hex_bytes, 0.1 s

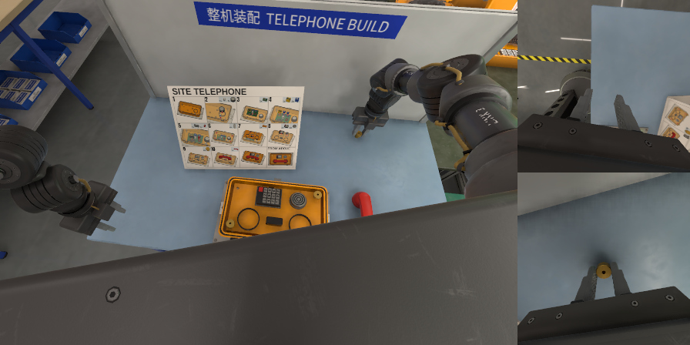R 403 733 544, 0 100 1, 99 0 -12, 26. L -383 587 155, 0 100 0, 28 0 96, 40. Base. Camera 1559, 0 90 45, 100 0 0

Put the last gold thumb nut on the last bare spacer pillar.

7F37F47808007FF7E1DD5800800800800800800A21800800800
